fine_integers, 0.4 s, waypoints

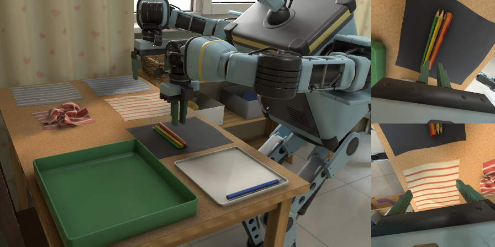R 451 -270 144, 1 0 -100, 100 0 1, 110. L 485 -22 70, 0 1 -100, -99 -10 0, 18. Base. Camera 1028 847 506, -50 -77 -40, -85 53 5
45076,-27012,14435,22245,22170,124,11000,48469,-2198,7013,-23322,21028,96,1848,0,0,0

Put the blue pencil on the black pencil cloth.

45087,-26989,14387,22243,22170,111,11000,47402,7020,7768,-26628,16549,78,1849,-4,1,0
